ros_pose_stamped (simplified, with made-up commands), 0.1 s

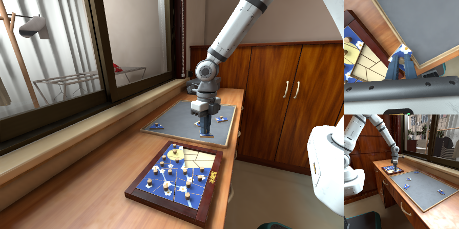R 504 98 76, -1 0 -100, -32 -95 1, 11. Camera 289 633 369, 53 -77 -37, -83 -56 -3
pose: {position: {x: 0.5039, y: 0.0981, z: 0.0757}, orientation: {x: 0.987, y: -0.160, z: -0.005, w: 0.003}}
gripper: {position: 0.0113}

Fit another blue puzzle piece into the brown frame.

pose: {position: {x: 0.4970, y: 0.1651, z: 0.0753}, orientation: {x: 0.991, y: -0.131, z: -0.004, w: 0.001}}
gripper: {position: 0.0003}
